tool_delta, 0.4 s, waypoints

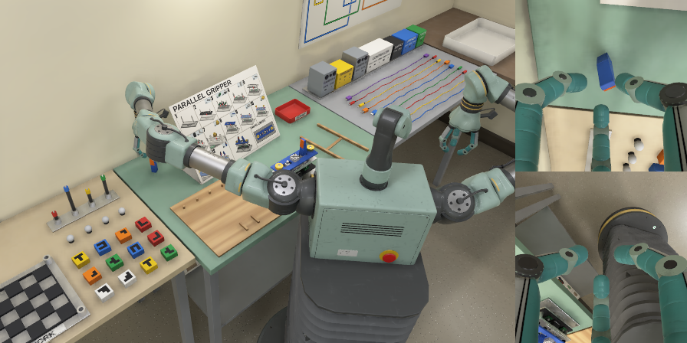R 646 881 1095, 0 100 0, -30 0 -95, 31, tips 0 -24 146, 20 12 147, -20 12 147. L -358 1033 1229, 0 100 0, 98 0 -18, 34, tips 0 25 147, 21 -12 146, -22 -13 146. Base. Camera 1130, 2 67 74, 100 -3 0

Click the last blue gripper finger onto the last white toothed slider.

R500500500500500500499t500500500i499499500m500500500 L498504570500500506501t500500500i500500500m500500500
